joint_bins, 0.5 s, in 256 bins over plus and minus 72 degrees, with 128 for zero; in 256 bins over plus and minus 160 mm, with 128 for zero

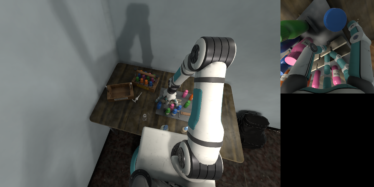R joints -8 45 117 0 19 12, 498 66 59, 0 0 -100, 100 -6 0, 14, tips 0 -16 147, 86 -28 147, 9 12 146, -9 12 146, -86 -28 147. Torso joints 742. Base. Camera 10 201 923, 51 10 -86, 20 -98 0

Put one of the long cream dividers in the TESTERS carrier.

128 128 128 128 128 128 0 128 136 127 128 128 128 125 124 128 131 124 128 128 128 128 128 128 128 128
